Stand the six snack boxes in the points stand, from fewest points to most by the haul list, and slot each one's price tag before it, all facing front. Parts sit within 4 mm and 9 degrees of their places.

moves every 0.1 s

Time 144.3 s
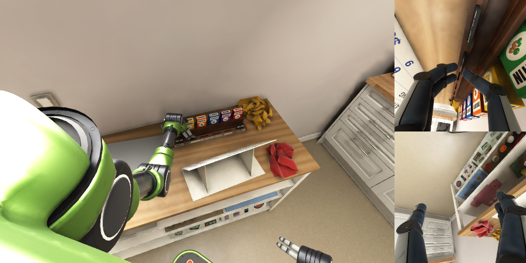C552 R594713270503593536417482552126t500425646i512574647m488574647e536652184 L488721418541591507462510592010t500513645i512487646m488487646e464646315 E532552

L469494484490463486500t500503500i500497500m500497500
L464497482488457485500
L462499480488453484500t500503500
L461500479487451485500
L461501479487450485500
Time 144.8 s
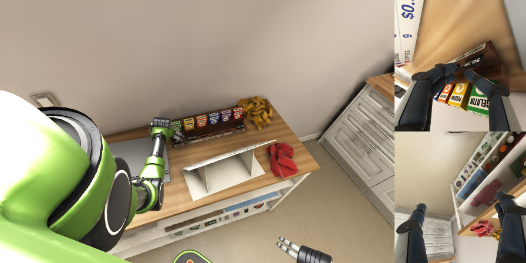C552 R595713270503593536417482552126t500425646i512574647m488574647e536652184 L473721411551583523419537545016t500517645i512484646m488484646e459651306 E532552

L461502479488450485500
L462502478488450485500
L462503478488450486500
L463503478488450486500
L463502478489449486500
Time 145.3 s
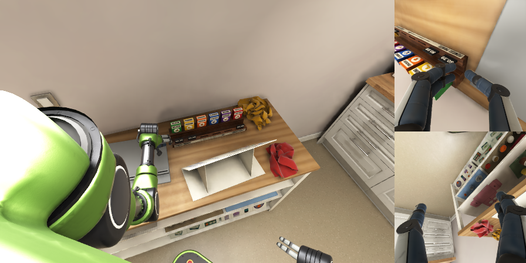C552 R595713270503593536417482552126t500425646i512574647m488574647e536652184 L456722402542578546423558472016t500517645i512484646m488484646e456654298 E532552

L464502478490449486500
L464502478490449485500
L464502478490450485500
L464501478490450485500
L464500479491450486500
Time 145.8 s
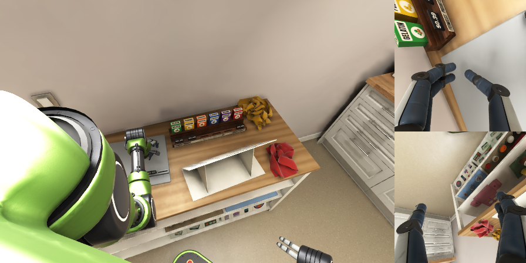C552 R595713270503593536417482552126t500425646i512574647m488574647e536652184 L439723394519579558480561423016t500517645i512484646m488484646e454655292 E532552

L464501478491449486500
L464500478491449485500
L464499478491449485500
L464499479491450485500
L464499479491450485500
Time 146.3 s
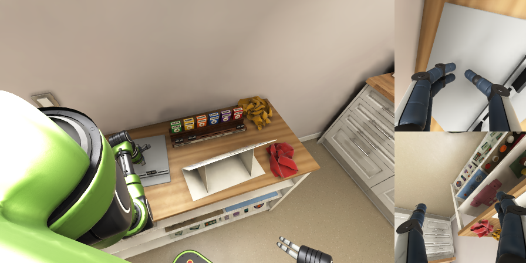C552 R595713270503593536417482552126t500425646i512574647m488574647e536652184 L423723385494586551553546429016t500517645i512484646m488484646e451655290 E532552

L463499479491450485500
L463498478491449485500
L464498478490449485500
L464497478490450485500
L464497478490450485500
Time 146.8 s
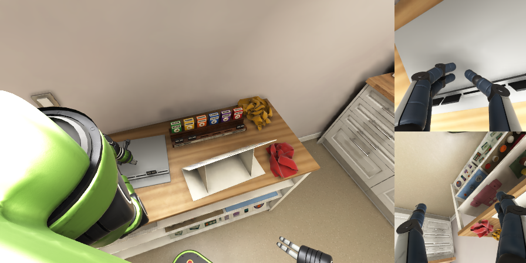C552 R595713270503593536417482552126t500425646i512574647m488574647e536652184 L407723375484595527596521484016t500517645i512484646m488484646e447655291 E532552

L463497478491450484500
L463497478491449484500
L463497478491449484500
L464496478490450484500
L464497477490450484500
